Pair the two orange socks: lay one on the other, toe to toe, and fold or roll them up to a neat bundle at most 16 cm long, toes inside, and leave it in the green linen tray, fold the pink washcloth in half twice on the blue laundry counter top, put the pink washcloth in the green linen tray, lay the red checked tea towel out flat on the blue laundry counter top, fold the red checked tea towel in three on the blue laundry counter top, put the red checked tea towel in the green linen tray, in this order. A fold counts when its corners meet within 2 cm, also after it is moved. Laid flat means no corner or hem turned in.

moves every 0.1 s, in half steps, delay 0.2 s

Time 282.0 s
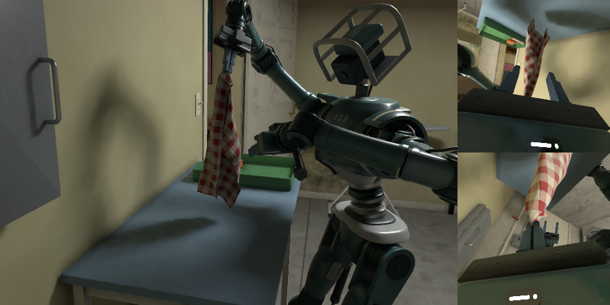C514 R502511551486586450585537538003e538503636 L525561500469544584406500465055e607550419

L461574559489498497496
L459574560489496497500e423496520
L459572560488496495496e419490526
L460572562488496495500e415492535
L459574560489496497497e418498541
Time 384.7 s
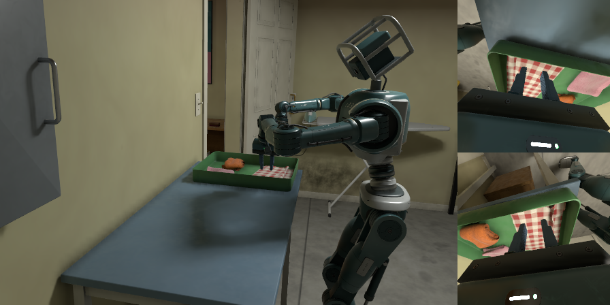C514 R569614722491595471596500472030e646558760 L548614644507595529404499527029e551563552

R530512457530506493500 L540512524472504512500
R529526460526504493500 L535526520474504511500
R525542469520504494500 L530542514480504508500
R518554482512504496500 L520554508488502504500
R510558493e492512497 L510560502
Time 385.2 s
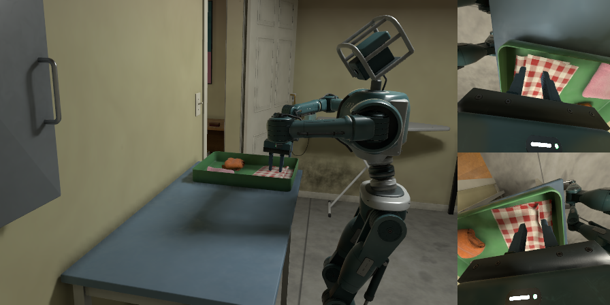C514 R577619711497600498595502468030e638558759 L558620650497600504405496532032e548558572

R505556497 L504556500
R502546499 L504546498
R502536499 L502536499
R500528500 L500528500
R500516500 L500514500
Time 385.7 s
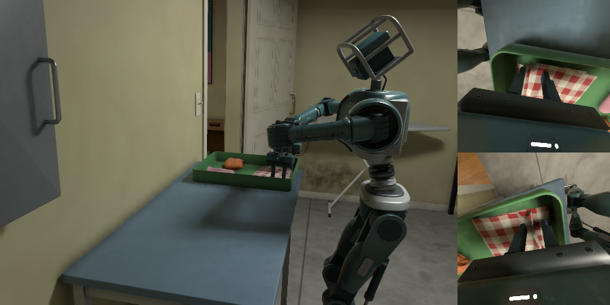C514 R579634709498600501594502467030e635563758 L560634650496600501405496532032e549565577

L500508500500500500497
hold
hold
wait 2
R501506502498498496500 L500506500
R501504502496498493493 L500504500499500498494
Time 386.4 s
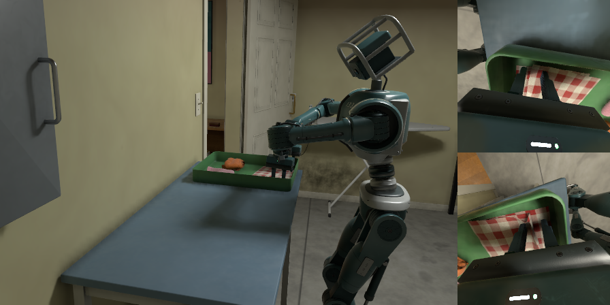C514 R579635709497600501594503467030e634564757 L560636651496600502405496532030e549566577

R498502501496500493500 L498502501
R498504501499500494493 L496502502500500500495
R496504502499500494500 L496502502
R496504502497500495497 L496504500500500500496
R496504502497500495500 L494504501
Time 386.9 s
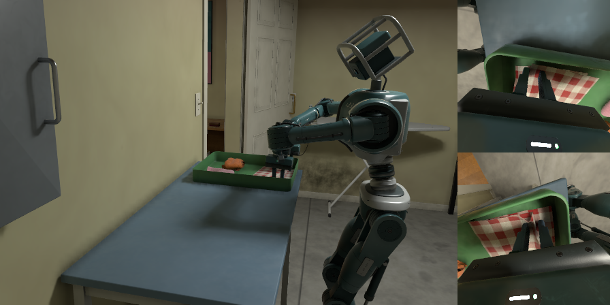C514 R578635709501600500595499468019e633564757 L560636651496600501405496532020e549566577

R496504502497500495500 L494502501
hold
hold
hold
R498504501499500494500 L498502501496500488497
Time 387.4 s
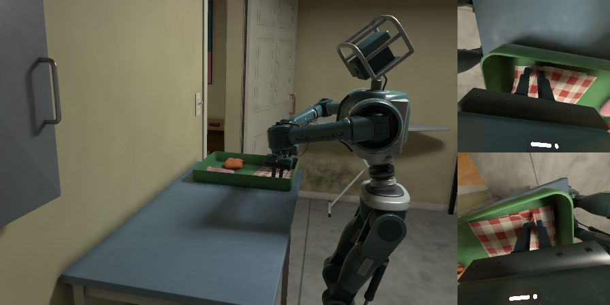C514 R577635710504600499595495468016e632564757 L559636651496600502405496532017e549566577

R496502502496500488496 L496500502493500479496
R495502503494500485500 L496500502492502475500
R496500502494500485497 L498500501492502475496
R496502502496500488500 L498500501493500481500
R496502502496500493497 L496502500495500487497
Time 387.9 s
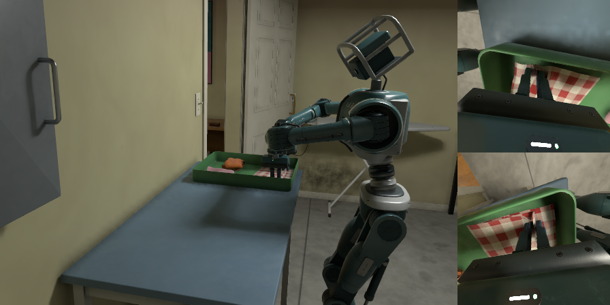C514 R577635710511599496594488468011e629564756 L558635651509600497406509532013e549567579

R496502502497500495500 L496502500496500488500
R496502502496500493500 L497502499496500488500
L496504500496500493500
R497502504 L495504498
R497502504 L495504498
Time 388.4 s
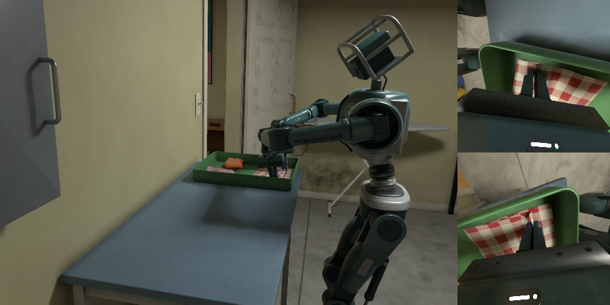C514 R576635710519598493593480468003e626564755 L558634652522597493408523532005e550569582

R496502502502500499500 L495504498
R496502502
hold
R499496503502500504500 L499498498500500504495
R499492503502500508500 L497492499503500510500
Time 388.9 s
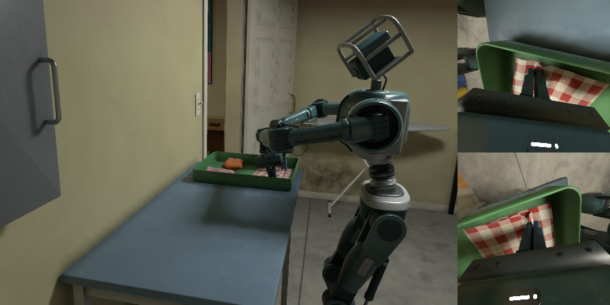C514 R575635710520598493592479468003e625565754 L557635652523597492408524532004e550569582

R498486501504500512495 L497486499506500515500
R498482501505500513500 L497482499507500517500
R498484501504500512500 L497484499505500513500
R498488501502500508500 L498488501503500510500
L500494500501500506500
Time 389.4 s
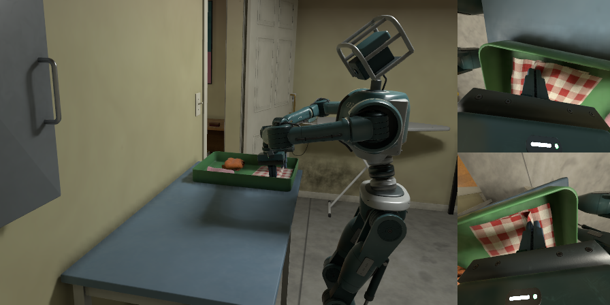C514 R575632710512599496594487468002e628563756 L556632652513599496406514532002e549566580

hold
R500500500
hold
R500498500501500502500 L498498501501500502500
R498490501504500507500 L497492499502500508500
R495480503505500513500 L496482500505500513500
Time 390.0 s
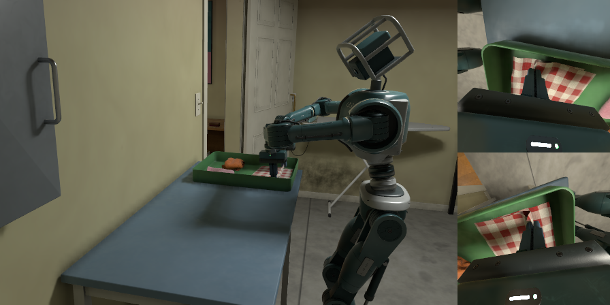C514 R575630710508600497594491468002e630563756 L556630652509600497406509532002e549564579

R494476501506500515500 L494478501506500515500
R494474501507500517500 L494476501507500517500
R492474502507500517500 L494476501505500518500
R493474504505500518500 L494476501505500518500
R493474504505500518500 L492476502505500518500
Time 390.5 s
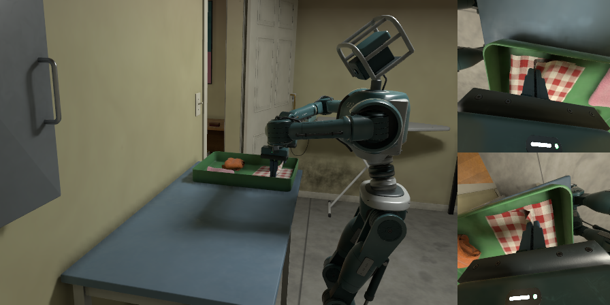C514 R573625711497600501595504468002e633561757 L555626652497600502406496533002e548561577

R494474501507500517500 L494478501507500517500
R496474500507500517500 L496478500507500517500
R497476499507500517500 L498480501507500517500
R500482500506500515500 L503484501504500516500
R503486501504500512500 L504488500503500514500
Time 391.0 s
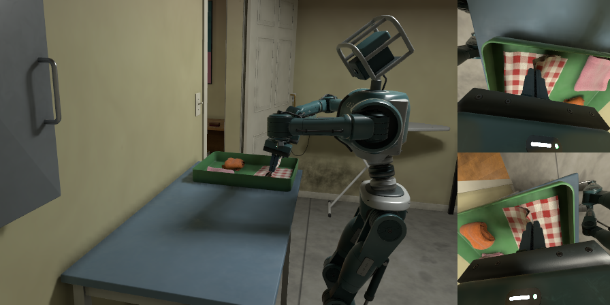C514 R572618711480598507593521468002e637559758 L553619653481598507408479532002e548556576

R506488499504500512500 L506490499504500512500
R508490498503500510500 L508492498505500509500
R508490498503500510500 L508492498503500510500
R506492499503500510500 L508494498503500510500
R504496500 L504496498
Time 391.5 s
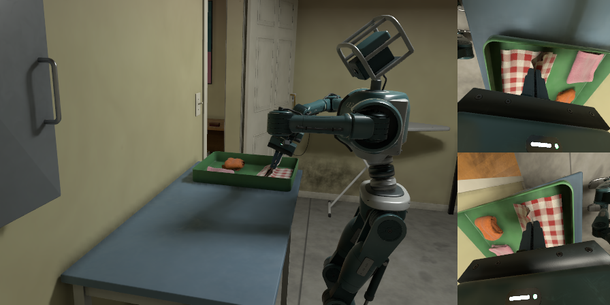C514 R573614711469594511589533470002e642558759 L555616652469594511411467531002e548553576

hold
hold
hold
R500500500
R502504499499500498500 L504504498499500498500
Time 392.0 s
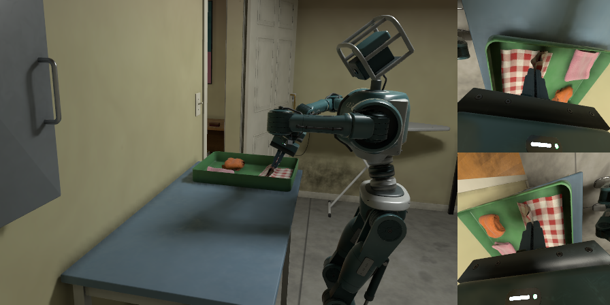C514 R574612711465593512588537470002e644558760 L555615652465593513412463530002e548552576

R510518497498500492500 L510516497496500493500
R519530497495500487500 L516528496495500487500
R521536496494500485500e495500498 L521532496494500485500
R520536494496500484500 L520532494494500485500
R518534495496500484500 L516532496494500485500
R516534496494500485500 L512532496494500485500e501516502
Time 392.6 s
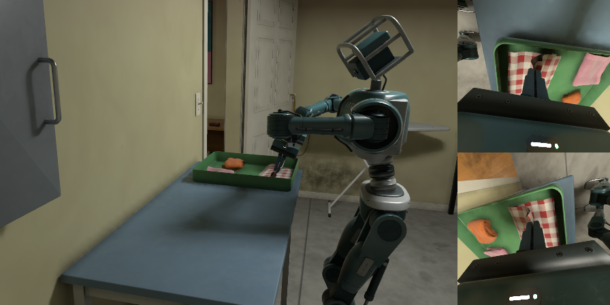C514 R577618710473596509591529469002e643558759 L559620651473596509409471531002e548556576

R512532498494500485500 L512530496494500485500e501512502
R511530499494500485500 L510528497494500485500
R508528498495500487500 L508526498495500487500
R505524497496500488500 L504522498496500488500
R502520499496500488500 L502520499496500488500
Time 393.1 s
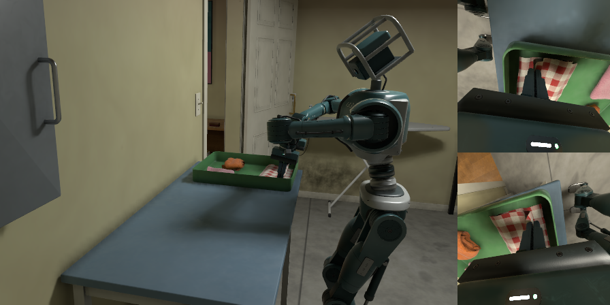C514 R581627709487599504594513468002e640560759 L562628650487599504406486532002e548561577

R502520499496500488500 L502518499496500488500
R503520501497500490500 L502516499497500490500
R503516501498500492500 L502514499497500490500
L502512499
R498502501499500498500
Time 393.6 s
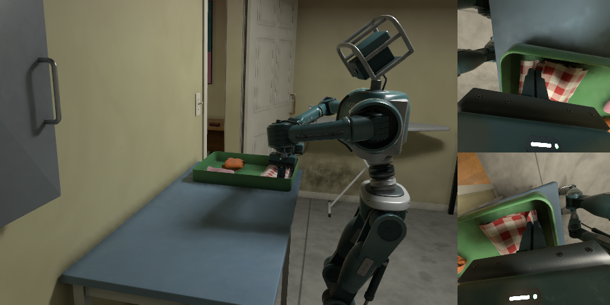C514 R582633709498600501595502468002e637562758 L563633650498600501406497533002e549564577

hold
hold
R502498499498500496510 L503504496498500501510
R505498497497500490512 L505502497498500501514
R505498497496500488500 L508500498500500500500
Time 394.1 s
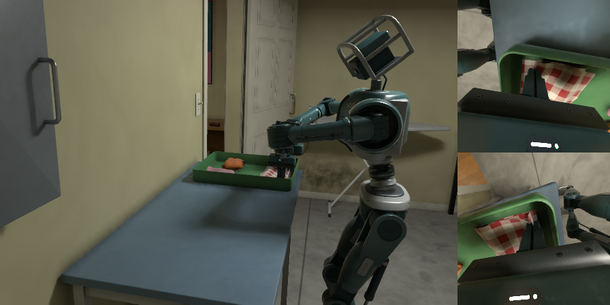C514 R582635709500600500595500468002e636563758 L563634650500600500405500533002e549565578

R506496499497500490500 L508496498
R504488500 L504486498
R500478500501500502500 L500476500
R500474500502500504500 L500472500
R500476500502500504500 L500474500
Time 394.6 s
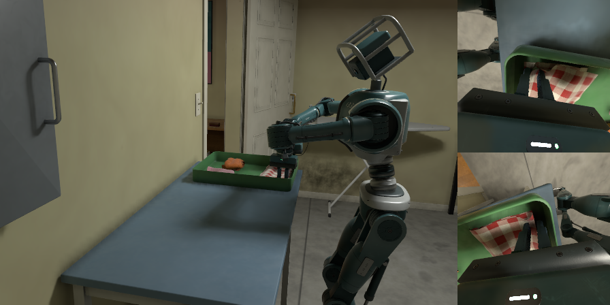C514 R583633708508600497594492468014e635562757 L565633650500600500406500533016e549565577

R498484501 L500486500
L500496500
hold
hold
R501502506500500504494 L500500496500500500493
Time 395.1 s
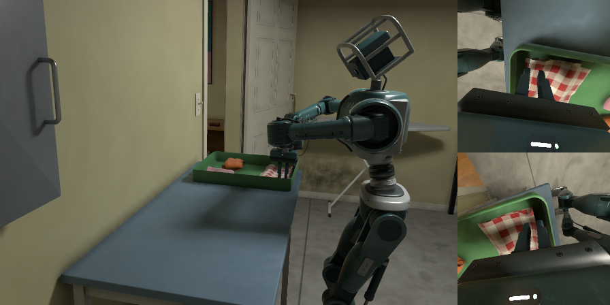C514 R583628708505600499594494468014e636561758 L565628650500600500405500533016e548562577

R500502513501500506486 L498500492500500500484
R499500516503500505500 L497500490
R499502516503500505500 L497502490
R501510511 L499510494
R502518504 L501518497
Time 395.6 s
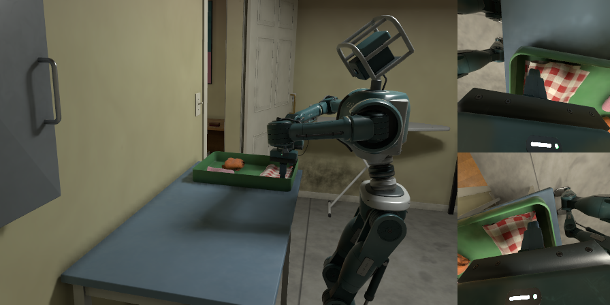C514 R583628711501600500595499468000e638561759 L565628648500600500405500533000e548562576

R501522502 L501522497
R502522499 L502522499
R504520498 L502522499
R503516501 L502516499
R496490502 L498488501
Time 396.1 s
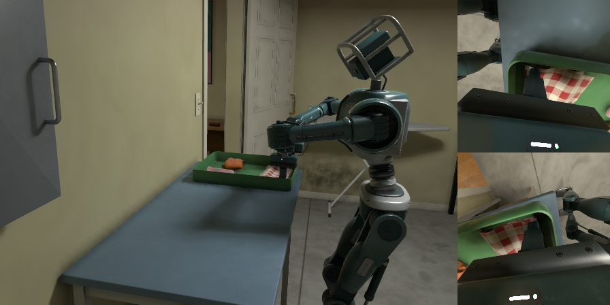C514 R584633712501600500595499468000e640562759 L565633647500600500406500533000e549564575

R487462505 L490462503
R461454511 L466454509
R433462519 L440462515
R411474524e444488488 L420474524
R406488527501500502500 L414488525
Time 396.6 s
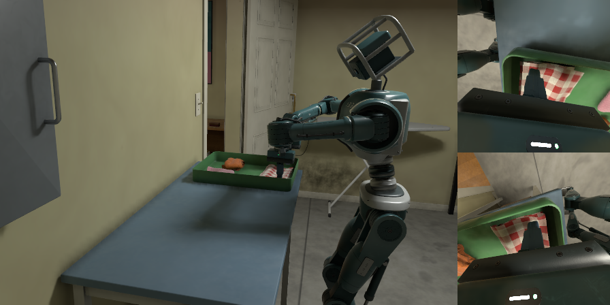C514 R578627714501600500595500468000e638561758 L560627648500600500405500533000e548562575

R420508524 L428508522
R441524517 L448524516
R469534509 L471534509
R488536504 L488536502
R498536501 L498536501
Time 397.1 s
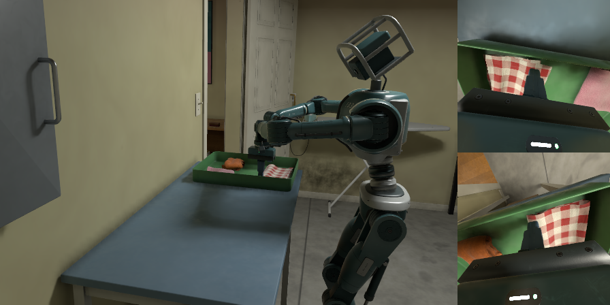C514 R557628720500600500595500468000e623561754 L541628654500600500405500533000e549562580

R498528501 L500528500
R500498500 L498498501
R500466500498500501510 L500466500502500499510
R503446505492500502508 L498446492508498498508
R506442511484498504516 L496442484516496496515
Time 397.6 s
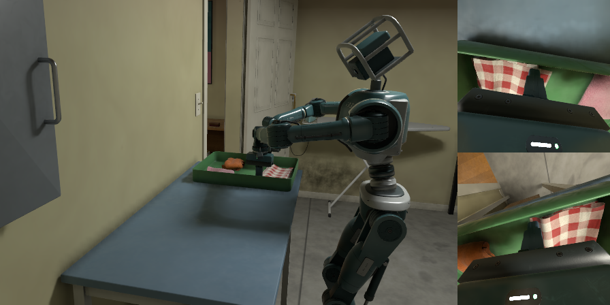C514 R556632720500600500595500468000e622563753 L540633654500600500406500533000e549565581

R508450516476496506500 L495450478523496492500
R510462520471494509515 L493462474529496491514
R508470520469494509500 L491470471531494491500
R507472519471496509515 L492472472528494490505
R506476515477496508500 L493478479522496491500
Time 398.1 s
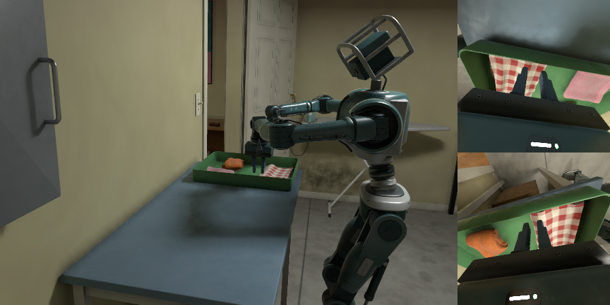C514 R558619724494598480596499471020e631560757 L539619649505598521404499529025e548561566

R504484512483496507500 L496484484515498494500
R503492505 L498492492508498498500
L499498498
hold
hold
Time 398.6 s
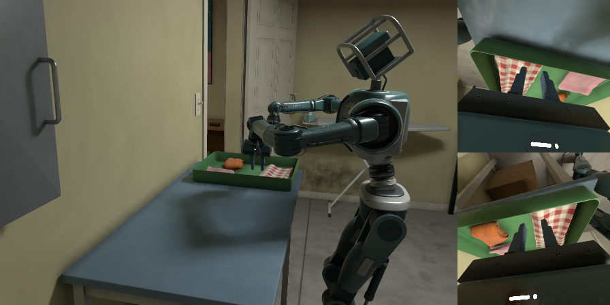C514 R559615727490593464597500474030e639560759 L538615644509593536403500526030e551564552

R500506496505502497500 L500506509494502501500
R501512488512502496503 L499514519488504502503
R500518482520502494500 L494522528479506502500
R501522477526502493503 L493526533474506502505
R500524475528502492500 L493528538472506503500
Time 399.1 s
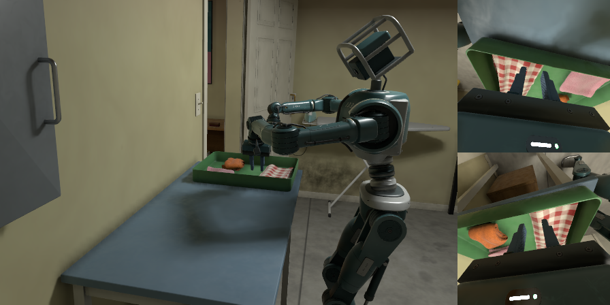C514 R560616725492595470596500473033e638560758 L537617647509595529404501528033e550563556

R500526475527502491500 L493530538471508504500
R501532477525502492500e457498486 L494534537473508505500
R501538481524502494500 L494540532477506503500
R502542487516502496500 L496546518485504501500
R501544493505500497503 L499546507494502501500
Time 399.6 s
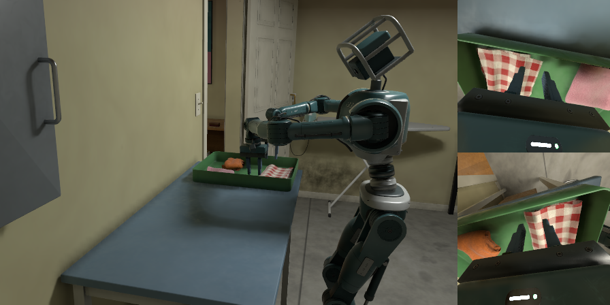C514 R560624719499600495596500471036e628560756 L535626657508600503406506534036e549562581

R499542498 L501542502
R500536500 L500534500
R500520500 L500520500
R500506500
R500502500500500500497 L500508500
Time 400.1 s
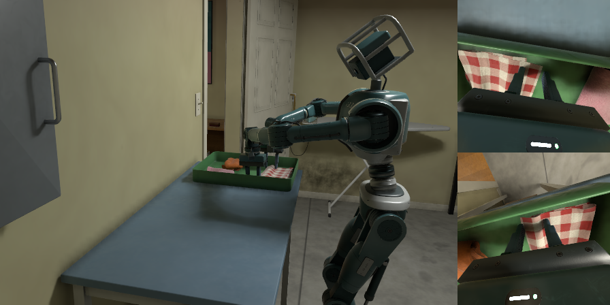C514 R560635717501600500596499471039e623564754 L535636659507600498406508534035e551567589

L500508500500500500500
hold
hold
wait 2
R498502501500500500490 L504508498499500498492
R498502501500500500490 L506508499500500500483
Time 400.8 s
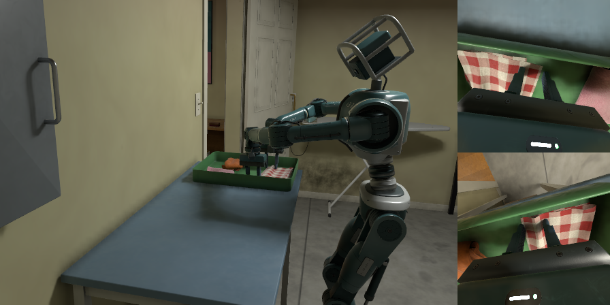C514 R560635717501600500596499471036e623564754 L535636659506600498406507534035e551567589

R498502501500500500490 L510508497
R500502500500500500490 L507508496500500500490
R500502500500500500490 L509510495
R500502500500500500492 L506510495500500500494
R498504501500500500493 L509510495499500498495
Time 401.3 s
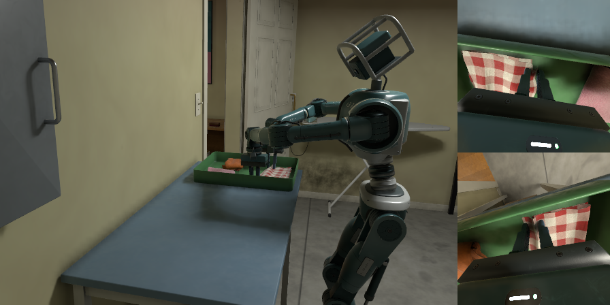C514 R560635717501600500596500471017e623564754 L537636659506600498406507535011e551567588

R498504501500500500495 L506512495
R500502500500500500495 L507512496500500500500
R500500500 L505508497
R498486501 L505494497
R498472501 L507476496
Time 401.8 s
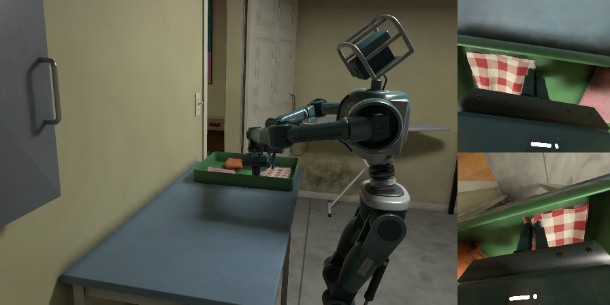C514 R560635717500600500596500471008e623564754 L538636658506600498406507534003e550567587

R500464500 L505462497
R500466500 L504462498
R501480502 L502478499
L502494499
R500500500
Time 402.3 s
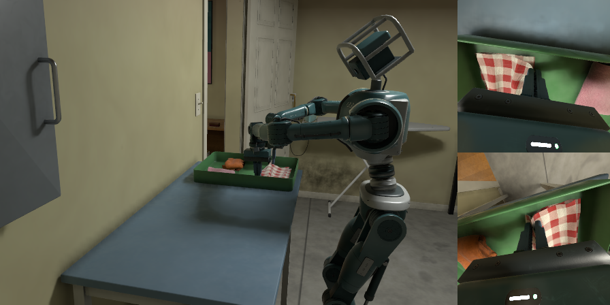C514 R560628717500600500596500471008e624562754 L539629657506600498406507534003e550563586

hold
R499502498 L500500500
R496512500
R492524502
R490528503
R492526502498500501510
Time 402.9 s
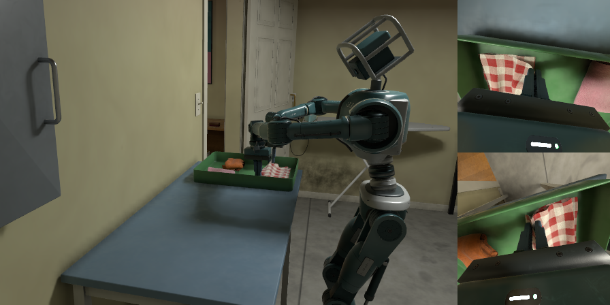C514 R559628717500600500596500471008e624562754 L540628657507600498406507534003e550563585

R494516501498500501503
R494504501500500500515
hold
R496498502501500502520
R495500503
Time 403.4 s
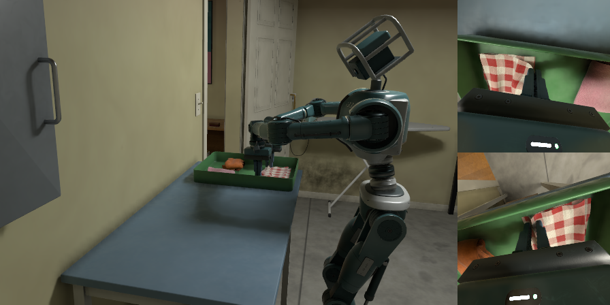C514 R557633718500600499596499471014e622564753 L540628657507600498406507534003e550563585

R495498503 L498500501
R497486504494500501500 L494496501
R501472506486500503500 L488494504
R503462510482500505500 L484492504
R501458511480500506500 L482492505
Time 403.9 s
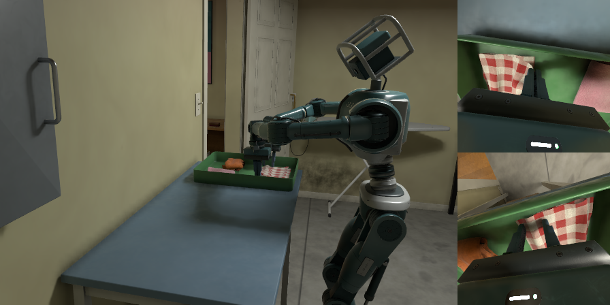C514 R556632718499600498596500471034e622563753 L539628657507600497406507534003e550563586

R500462509479500504500 L482492505
R500470509484500504500 L486492503
R500484504492500502500 L492496502
hold
R500500500
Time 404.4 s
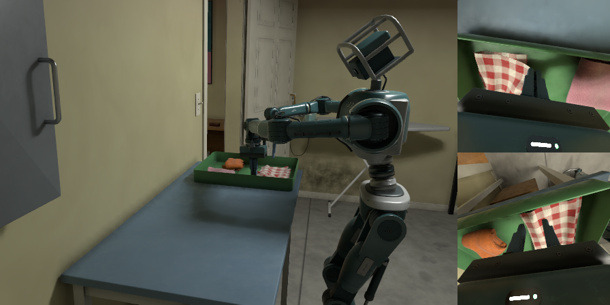C514 R557622721495598481596499471034e630561756 L535626658507600497406507534003e550562588

hold
R500502500 L500500500
R492508497505496497500
R484516495513492495497
R475524491519486493500
R469532489522484491500
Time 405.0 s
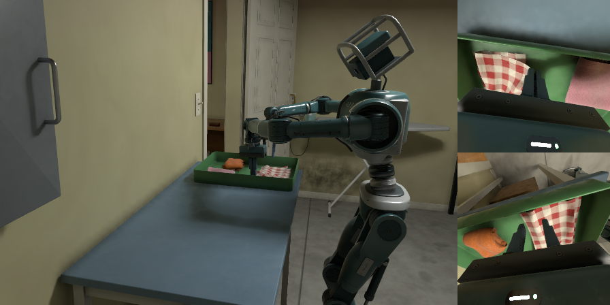C514 R556622721496598481596499472034e629561756 L534626659507600497406507534003e550562588

R473542492520486492500e440504471
R481548494514490493500
R492544497
R499538498
R500520500
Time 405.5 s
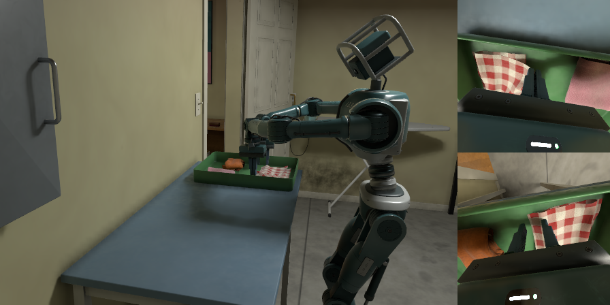C514 R549632719505600498598495484031e614563749 L534626658507600498406507534003e550562588

R503512501500498500491
R503512501
R506512499500500500485
R507514501
R510514502500500500491
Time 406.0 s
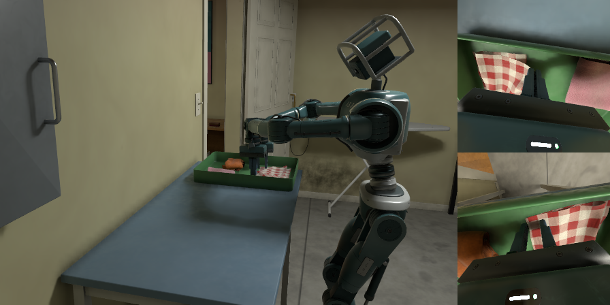C514 R549635718506600499599494485023e613565748 L534626658506600498406507534003e550562588

R513514500
R512514501
R512514501499502498495
R512516501
R509516500499500498500
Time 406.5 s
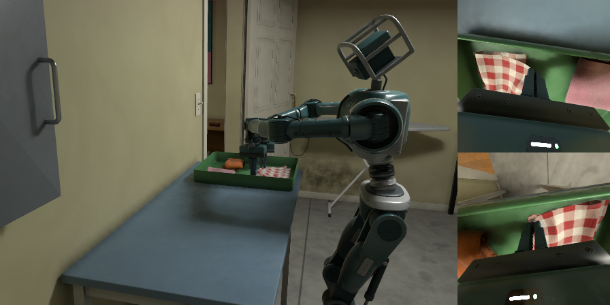C514 R550635718505600500599495485006e614564749 L534626658507600498406507534003e550562588

R507512501
R505494502
R504474503
R499456503
R497454499
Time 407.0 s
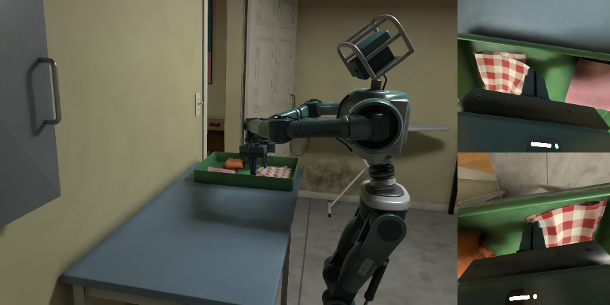C514 R551635718505600499599495485002e615564749 L534626658507600498406507534003e550562588

R497472499
hold
hold
hold
R506476499498502501500 L508476498503498501500
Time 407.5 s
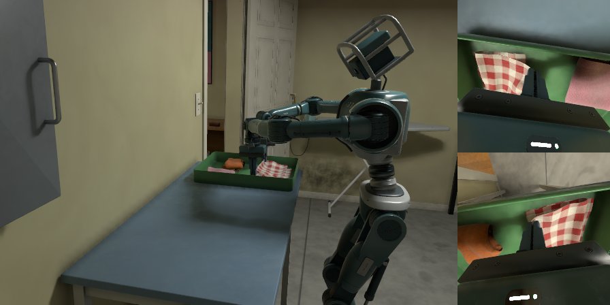C514 R551627718505600499599494484002e616561750 L534626659507600498406507534003e550562588

R514448497497504504500 L516450496504496500500
R522422495496504505500 L526424493505494502500
R528408492495504503500 L531406491506492503500
R529398494493506504500 L532398492508492503500
R529396494493506504500 L534398491509494500500
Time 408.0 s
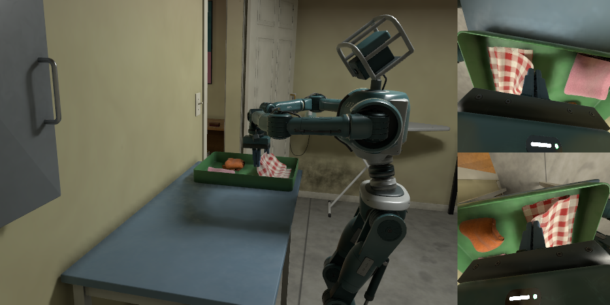C514 R555613718503600496598497482002e620558752 L538613658505600501405505531003e549557584

R528396492493506504500e524460508 L534396491507494501500
R528396490493506504500 L530396489507494501500e505442479
R527396491495504503500 L528396488509494500500
R524396490494502501500 L526396489509496500500
R521396489492502502500 L523398488508498498500
